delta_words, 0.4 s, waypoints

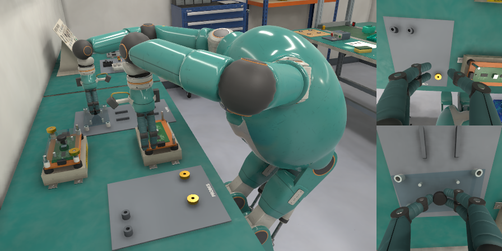R -395 494 1118, 1 100 -2, 29 -2 -96, 19, tips 0 -19 145, 12 16 146, -12 17 146. L -124 397 689, 0 100 0, -27 0 96, 31, tips 0 25 146, 12 -23 147, -12 -24 147. Base. Camera 1347, -2 46 89, 100 5 0

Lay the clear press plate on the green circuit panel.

R right 15 up 78 near 13 close 14t500513495i500490496m500488496 L right 0 open 1t500500500i500500500m500500500
